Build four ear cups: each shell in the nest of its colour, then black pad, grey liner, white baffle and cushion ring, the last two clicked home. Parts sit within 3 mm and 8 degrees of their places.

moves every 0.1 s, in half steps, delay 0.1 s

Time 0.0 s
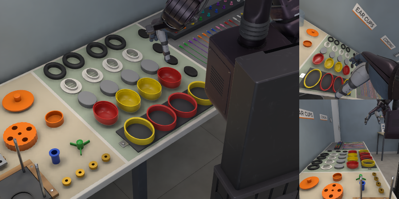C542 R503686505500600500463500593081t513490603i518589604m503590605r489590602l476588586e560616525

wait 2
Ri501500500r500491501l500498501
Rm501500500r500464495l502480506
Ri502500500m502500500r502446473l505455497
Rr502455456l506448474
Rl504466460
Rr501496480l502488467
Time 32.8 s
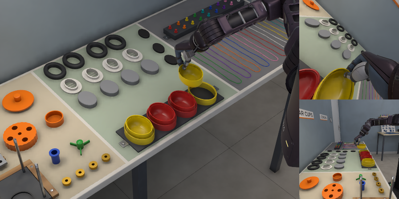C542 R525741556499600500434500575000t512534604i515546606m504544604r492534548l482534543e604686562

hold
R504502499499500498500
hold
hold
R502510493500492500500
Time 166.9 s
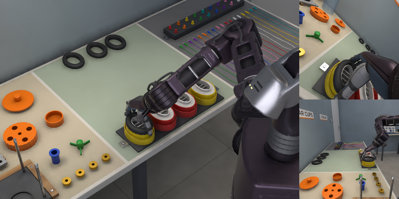C542 R487752502498600502436498577081t513481599i518593603m503596602r489591601l477589585e559683513

R499464498t500513505i500497501m500488503r500489501l500492505
R497460500t500513505i500497501m500488502r500492501l500493504
R499472498t500512503m500490501r500494500l500494503
Rr500496500l500498501
Rt500505500m500494500
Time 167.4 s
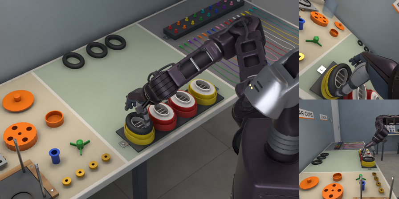C542 R487745502499600501435498576076t513495604i518586605m503582605r490580602l476581589e561681513

Rt500506500l500498501
Rt500505501i500499501m500499500
Rt500503500i500498500m500499500
R499502498t500502500i500496500
R499512498t500507500i500499500m500498500
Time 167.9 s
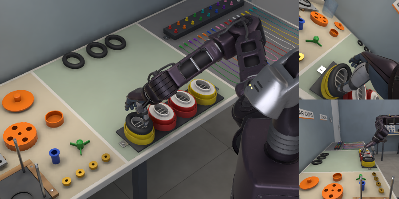C542 R487745502499600501435498576066t513502604i518583606m503577605r490578602l476579590e561681513

R499522498t500499500i500496500m501500500
R500526497t500498500i500496500
R500524497m500501500
R502524496499500498500t500501500i500502500m500499500r500496500l500497501
R502526496t501495500i500498500m500499501r500499500l501500500
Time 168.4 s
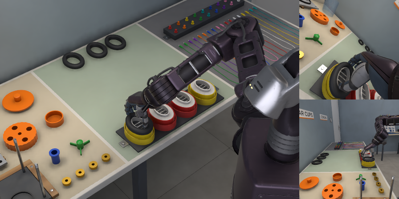C542 R487750503498600502436498576060t511507605i518580605m503579605r490577602l476578590e560683513

R502522496t501492500m500498501
R500520494t502491500i500495500m500497501r500502500
R498510494500496497500t502490500i500495500
R494498492500492497500t503490499m500497500
R492488491500490500500t503489499i500495500
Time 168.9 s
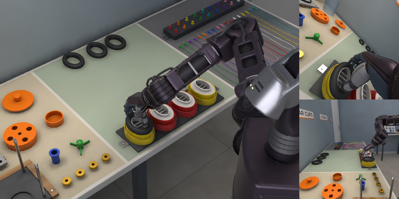C542 R486750503500600501434499575060t511505605i517578605m503578605r490578602l477579590e559683513

R492480488500492500500m501498500
R497484490500494500500t503491499
Rt502495499i500501500
Rt499503500i500502500m500501500
Rt498506500
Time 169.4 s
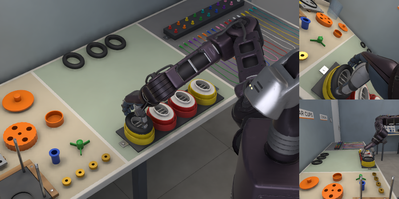C542 R485747502499600501431499572068t515496604i518576605m504576605r490578602l477579590e560682513

Ri500502500
R499498498i500501500
R502498499500502500500
R507502499501508502500
R513508500501512502500
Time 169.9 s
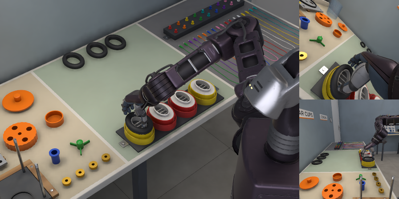C542 R486747502499600501432498574063t513501604i518577605m504577605r490578602l477579590e560682513

R510516499
R504522499500504500500
R503528500
R503534500t500500501
R501538502m499500501
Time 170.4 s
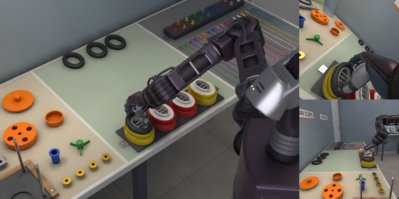C542 R487748502498600501435498576063t513501604i518577605m504577605r490578602l477579590e560682513

R500536500
R499524498502496499500
R495510497502492499500
R492500496503490500500t499501501
R490492495503492500500
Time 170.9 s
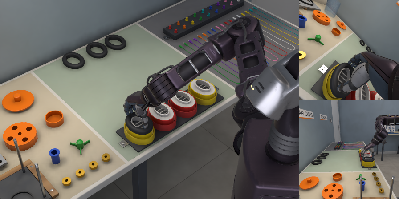C542 R486748502499600500433499574063t513501605i518577605m503576605r490578602l477579590e560682513

R493490495m500502501
Rt500501500m500501500
Rm501500500
hold
Rt501499499
hold
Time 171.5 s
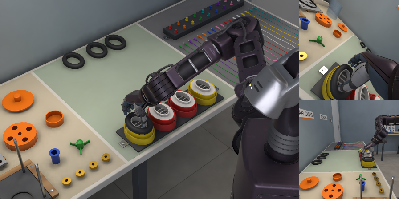C542 R485747502499600501431498572063t513502604i518577605m504577606r490578602l477579590e560682513

hold
R499500498
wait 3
R484494519t500489499i500511499m500511499r500512500l499508496
R468490543t500480495i500521494m500521495r500518496l499517489
R451492563500502500500t500481494r500518495
R444496573m500512495r500512495
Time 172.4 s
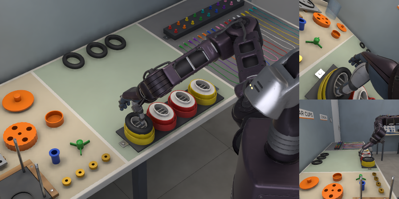C542 R482746506499600501431499572081t513492603i518587604m504587605r489588602l477585587e559682513

R439498580501502502500
R438502581r500502499
R439506580501502502500
R439508580503504500500
R439512580
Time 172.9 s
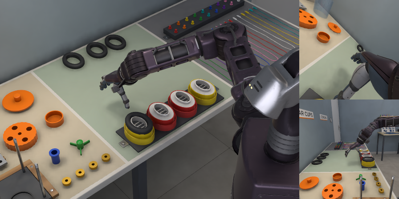C542 R466747528499600501433499574081t513481598i518598599m504599600r489599597l477594581e547689512

R440516577e435526485
R447520571503502503500e433522483
R458518556
R476510533
hold
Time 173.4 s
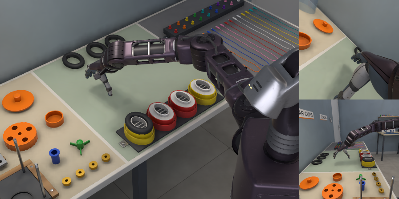C542 R454751544498600501434498575081t513480598i518598599m504599600r489599597l477594581e535694509

R500498500
hold
hold
hold
hold
hold
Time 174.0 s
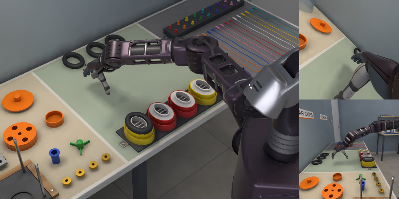C542 R452751546498600502434497575081t513480598i518598599m504599600r489599597l477594581e533694508

hold
B502497500
B507488500
B515477500
B522465500
B527457499
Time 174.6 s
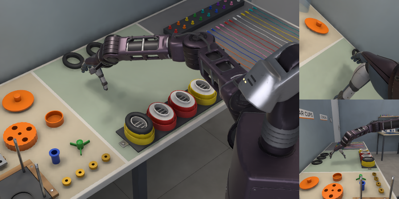C542 R448751555498600502434497575081t513480598i518598599m504599600r489599597l477594581e528694518

B530452499
B531451500
B530452500
B527457500
B522465500
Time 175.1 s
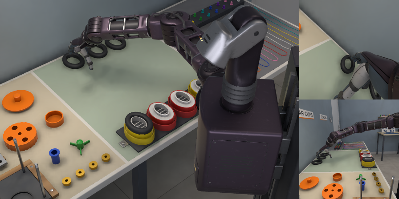C542 R433752583498600502434497575081t513480598i518598599m504599600r489599597l477594581e514694545

B516475500
B508488499
hold
hold
hold
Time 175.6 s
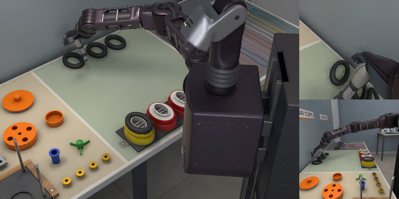C542 R430751590498600502434497575081t513480598i518598599m504599600r489599597l477594581e511694552

hold
hold
hold
hold
R486512512
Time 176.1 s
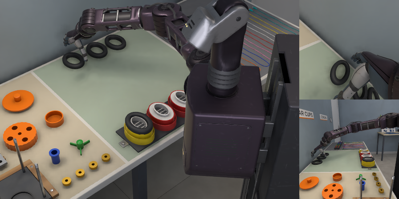C542 R430751590498600502434497575081t513480598i518598599m504599600r489599597l477594581e510694552

R471528525500502500500
R471546522
R483552511
R497546503
R502532499t500504503i500493504m500494504r500494504l500494505
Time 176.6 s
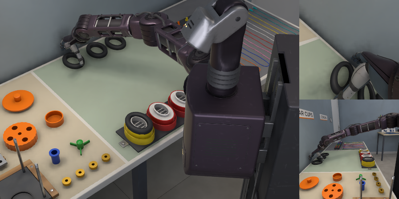C542 R425761594498600502435498576081t513480598i518598599m504599600r489599597l477594581e501700548

R500516497t500512506i500488506m500488506r500488505l500491506
R500508497i500487506m500488505r500488504
Rt500514503i500488503m500488502r500488502l500496503
Rt500506502i500498500m500501499r500497501l499500500
Rt500511504i500497501m500501500
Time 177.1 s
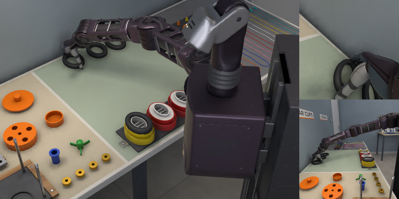C542 R425764594498600502435497576081t513486601i518589604m504589604r489584602l477584588e499702546

Rt500514504i499497501m500501500r500502500
Ri499495502m500498501
Rt500512504i499493503
hold
R502492496
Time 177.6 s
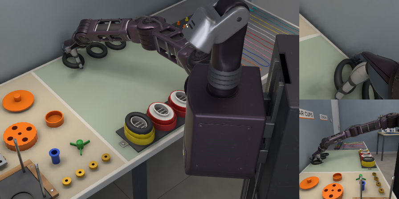C542 R425764594498600502435498576081t513487602i518593603m503592604r489586602l476585587e499702546

R506474492
R519454482
R537440463501502502500
R554440446
R565448434500502500500
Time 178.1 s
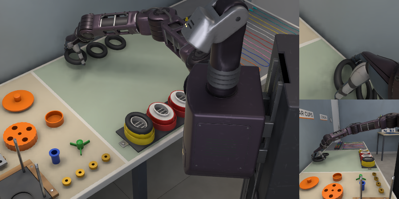C542 R430755590498600503435497576081t513488603i518592603m503592604r489586602l476585587e507697551

R571460426
R574468424499502498500
R576474423
R576478423
R578484421499502498500
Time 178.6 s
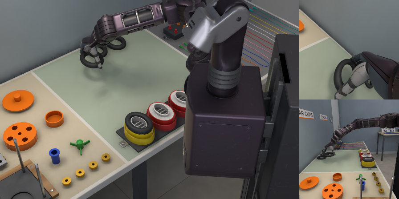C542 R449746570498600503437496577081t513488603i518592603m503592604r489586602l476585587e531685557

R578488421
R576492420t500510503i499492503r500499500
R578496421
R571500426499502498500
R562504434e531488497
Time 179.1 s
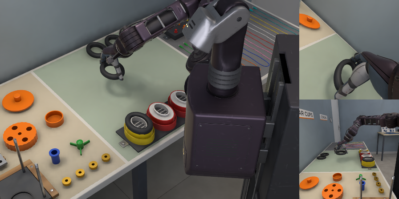C542 R466744553498600503437496578081t513487602i518592603m503592604r489586602l476585587e542679556

R544504453
R522502476
hold
R500500497499500498500
hold
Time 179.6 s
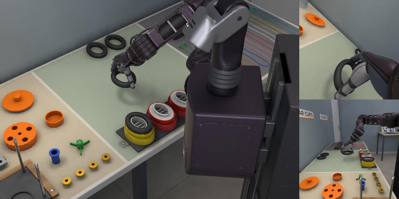C542 R474745546498600503438497578081t513487602i518592603m503592604r489586602l476585587e546677556

B499501500
B493505500
B482514500
B471523500
B462530500
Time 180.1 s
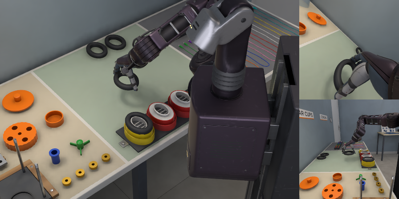C542 R480745540499600502438498578081t513487602i518592603m503592604r489586602l476585587e553677550

B457534500
B456535500
B459532501
Rt500509503m501497500r500499501 B467526501
B477518500
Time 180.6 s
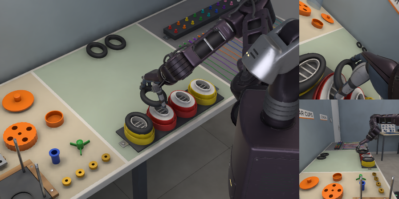C542 R500744521498600503438497578081t513487602i518592603m503592604r489586602l476585587e570677533

Rt500510503r500501500 B490508500
hold
hold
hold
hold
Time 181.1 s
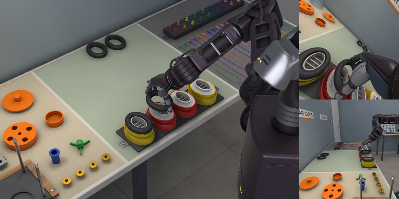C542 R503745518499600502438498578081t513487602i518591603m504591604r489587602l476585587e575677528

hold
hold
hold
R502516493
R505530488500498500500
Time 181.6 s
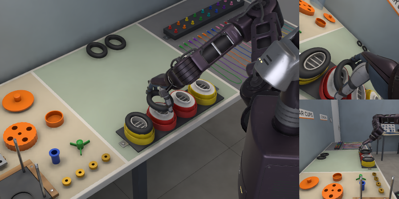C542 R504745518498600502438497578081t513487602i518591603m504591604r489587602l476585587e575677528

R505534488
R503530495t500507502i499495501m500498500
R502522499t500502501i500498501m500499500
R499514498t500499499i500501499m500501499r500501500l500501499
Rt500498499i500504498m500504498r500504500l500503498
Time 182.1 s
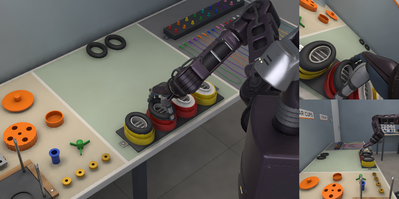C542 R504752516498600502437497578081t512485602i518591603m504591604r489587602l476585587e573679529

R500498497t500496498i500506497m500506497r500506499l500505497
R500488497499498498500t500497498i500507497m500503499
R499476498499496498500t500504502i500499501m500495503r500493500l500499501
R498466501499496498500t500517505i500496502m500489504r500487501l501492505
R500462503m500488503r500489501
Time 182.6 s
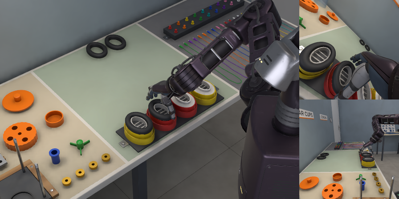C542 R504749516499600502436498577081t512484601i518594602m504593604r489588602l476588585e574678528

R498472501t500513502m500489501l501493504
Rt500504500m500495500r500497500l500498501
Rm500496500l500497501
Rt500502500m500496500
Rt500505501i500498501m500499500r500501500l500501500
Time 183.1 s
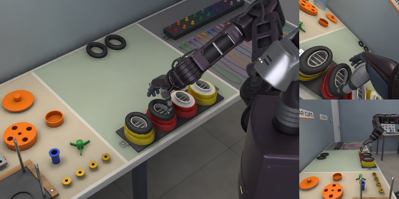C542 R504745517499600501435499576073t512499604i517589604m504579605r489578602l477577591e576676528

Rt500502500i500496501m500498500r500499500l500502500
Rt500501500i500493501m499500500r501500500
Rt500505500i500498501m500498500r500499500
Rt500499500i500499500m500499500
Rt500499500i500496500
Ri500496500
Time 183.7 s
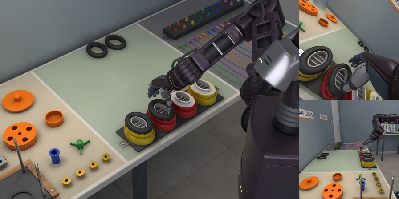C542 R504745517499600501435499576064t512502605i517581606m503577605r489578602l477579590e576676528

Ri500497500
Ri500501500
R499506498t501505500i500499500m500498500
R499518498t500501500i500501500m500499500
R499526498t500505500i500497500m500498500
R500528497t500497500m500501500l500499500
R500526497
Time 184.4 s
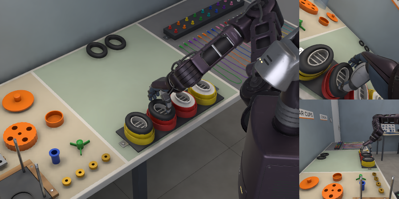C542 R504748517499600501435498576062t512503605i517579606m503577605r489578602l477579590e575677528

R502532499l499500500
R502538499l500501500
R502538499t501499500l500501500
R506532500
R507516505i501499499m500498500
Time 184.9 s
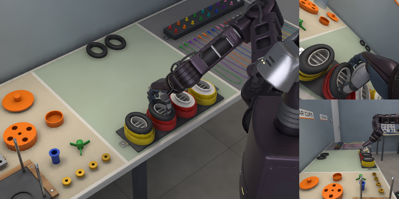C542 R503749517499600499435500576065t512501604i517578606m503579605r489578602l477579590e574677528

R508504506m500497500
R508494506t500500501m500497500
R505488503
Rm500501500
R500494497t499501500i499500501m500501500
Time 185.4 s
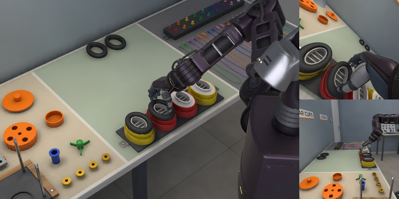C542 R505748519500600500435500576064t514500605i518577605m503576605r489578602l477579590e576676528

hold
hold
R481494524t499493500i500506500m500507500r500506500l500505498
R460490549501502502500t500484497i500518496m500519497r500517497l500513493
R441490573t500480493i500520493m500520495r500518496l499516490
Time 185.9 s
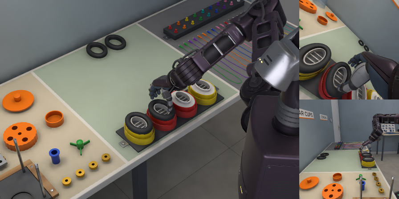C542 R504747520499600501435499576066t513500605i518578606m503578605r489579602l477580590e576676528

R433496585500504500500r500515495
R428500592
R425502595501504502500
R427506593l500502498
R427508593503504500500
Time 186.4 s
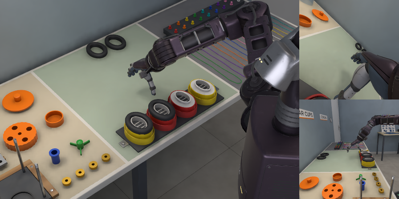C542 R486746544499600501438499578081t513480598i518598599m503598600r489599597l476594581e565683529

R427512596
R428516592503504500500
R438520581
R448518565503502503500e425528482
R470512539503502503500
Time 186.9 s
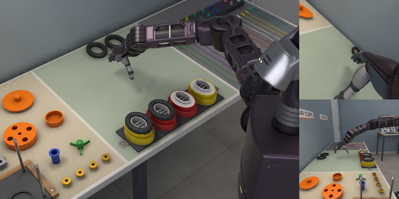C542 R469750566499600501440499580081t513480598i518598599m503598600r489599597l477594582e545693526

hold
R500500500
R500498497
hold
B502497500
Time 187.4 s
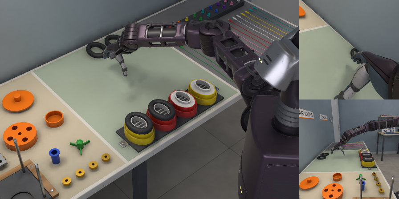C542 R466751570498600502440497580081t513480598i518598599m503598600r489599597l477594581e543693526

B507488500
B514475500
B521463500
B526456500
B527454500
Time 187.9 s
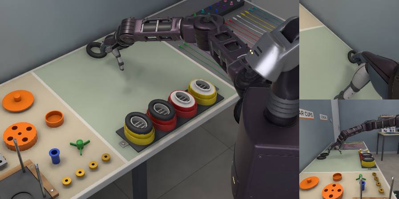C542 R462751579498600502440497580081t513480598i518598599m503598600r489599597l477594581e538693536

B526455500
B523460501
B518469501
B510482500
B503494500
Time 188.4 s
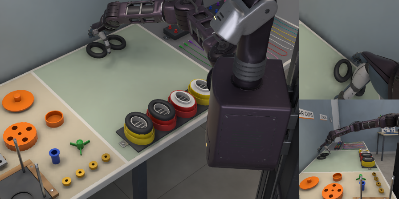C542 R449752605499600502440498580081t513480598i518598599m503598600r489599597l476595581e526693561

hold
hold
hold
hold
hold
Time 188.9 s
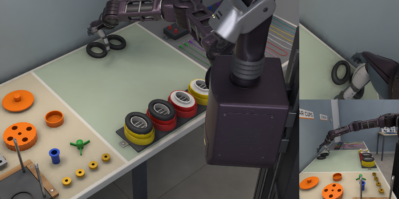C542 R449751605498600502440497580081t513480598i518598599m503598600r489599597l476595581e526693561

hold
R489512515
R476528531
R478546529500502500500
R489552515
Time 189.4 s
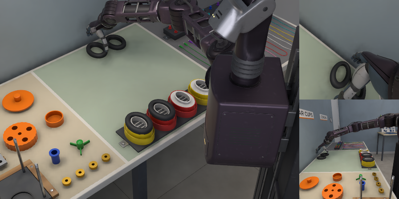C542 R446755609498600502440498580081t513480598i518598599m503598600r489599597l476595581e518697558

R498544504
R502532499t500504502i500495503m500494503r500493504l500492505
R503518497t500511506i500489506m500488505r500487505l500486509
R500508497i500489506m500488505r500487504l500492506
Rt500508504i500488504m500489502r500489502l500496502
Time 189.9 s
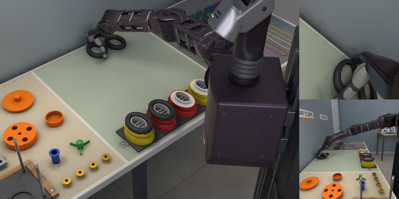C542 R445764610498600502441497581081t513485601i518592602m503592604r489590601l477585588e514701555

Rt500503501i500499500m500501500r500498500l500502499
Rt500510503i500498500
Rt500516505i500498501m500502500
Rt500514504i500495502m500499500
Ri499493502m500497500
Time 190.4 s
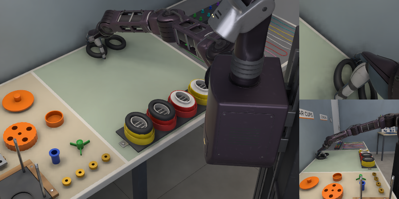C542 R445764610498600502441497581081t512487602i518593603m503592604r489586602l476585587e514701555

Rt501511503i499492503m500496501
R502490496
R506468492
R520448478
R542436454500498500500
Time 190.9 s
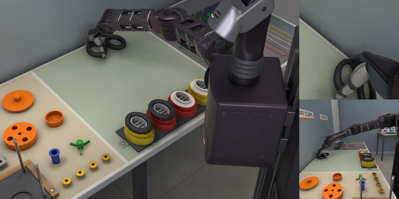C542 R446761610498600502441497581081t513488603i518592603m503592604r489586602l476585587e519698558

R561438433
R573446420500498500500
R577458414500498500500t499510502m501497500
R580468412
R580476409499496498500
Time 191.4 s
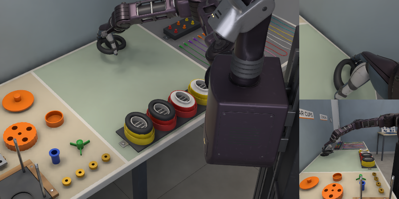C542 R461748592498600503440496580081t513488602i518592603m503591604r489586602l476585587e544685565

R582482407
R583486409
R583492409499498498500e566466491
R577498414t500508502i499491503m501495501
R568502422497498500500
